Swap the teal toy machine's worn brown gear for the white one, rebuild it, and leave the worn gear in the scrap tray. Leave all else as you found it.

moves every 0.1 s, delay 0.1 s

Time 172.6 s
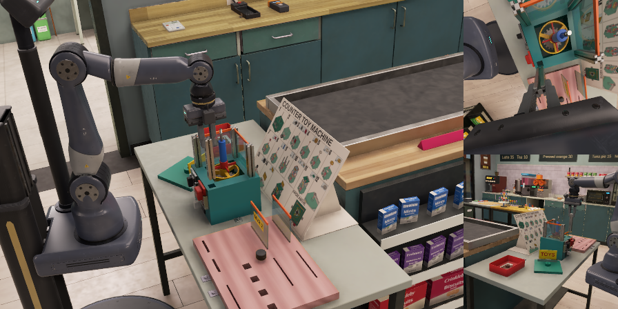C530 R470687592499600499593501536019e387614584

hold
R500500499
hold
hold
hold
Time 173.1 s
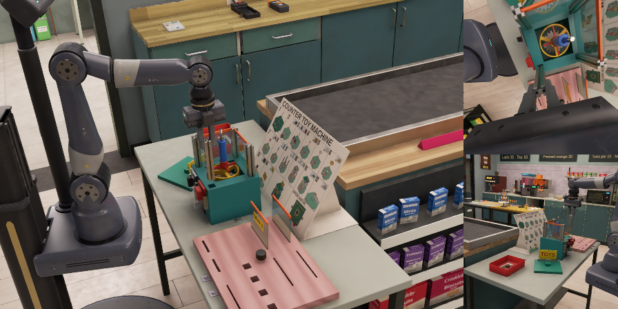C530 R470688592499600499593501536019e387614584

R500500499
hold
R500500499
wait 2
R500509499
R500518500
R500517500
R499510500
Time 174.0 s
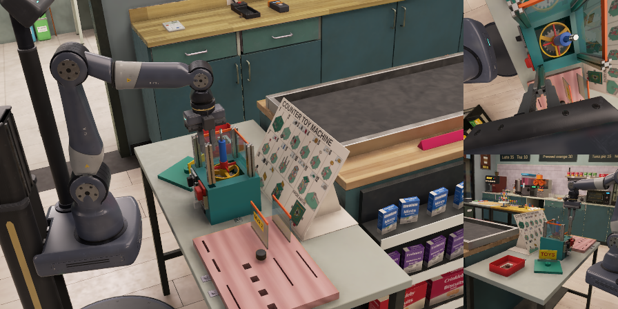C530 R470693592499600499593501536019e389614584

hold
R500501499
hold
hold
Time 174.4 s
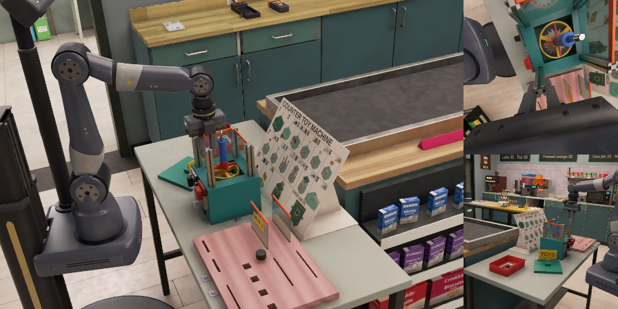C530 R470695592499600499593501536019e389614584

R500505500
R499510500
R500512500
R500510499
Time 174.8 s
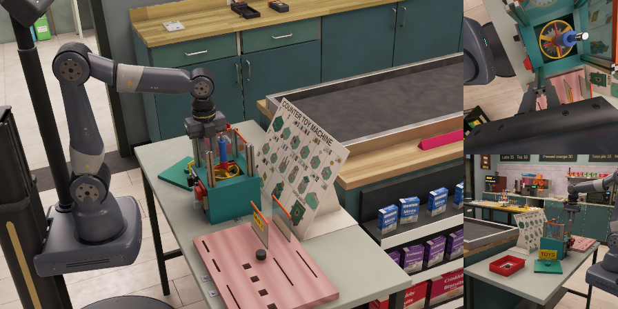C530 R469698592500600499593501536019e390614584

hold
hold
hold
R500501500499500500517
hold
